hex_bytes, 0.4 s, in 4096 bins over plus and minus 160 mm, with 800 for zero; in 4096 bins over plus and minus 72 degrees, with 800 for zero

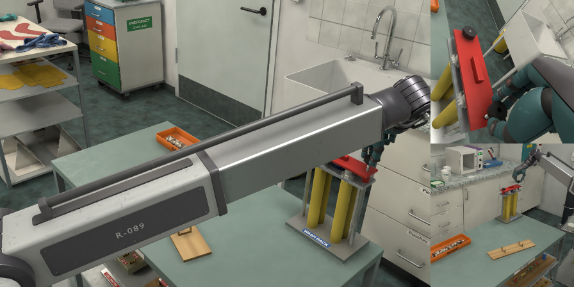R 378 524 879, 1 100 0, 4 0 100, 19, tips 15 30 122, 24 64 123, 6 64 122, -8 29 64, -17 31 57. Base. Camera 818, 1 49 87, 100 -2 0

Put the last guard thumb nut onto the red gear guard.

8088008248028057EDF3E8008008007FC7EE7F5800800800800800800800800800800800800
